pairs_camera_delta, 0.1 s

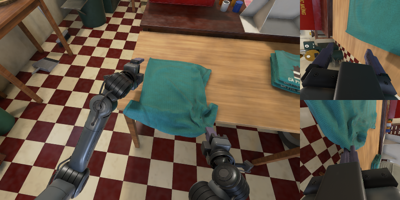R 230 122 554, 11 -43 90, 8 -90 -44, 5. L -48 -133 645, 26 -42 87, -13 88 46, 85. Base. Head 8 58. Camera 1346, 0 -53 -85

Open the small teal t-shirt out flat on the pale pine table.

R: position x=+0 y=+0 z=+0 grip=+2 | L: position x=+20 y=-33 z=+21 rotation rx=-2.5 ry=-2.2 rz=-1.6 grip=+2 | head pan=-0.1 tilt=+0.0
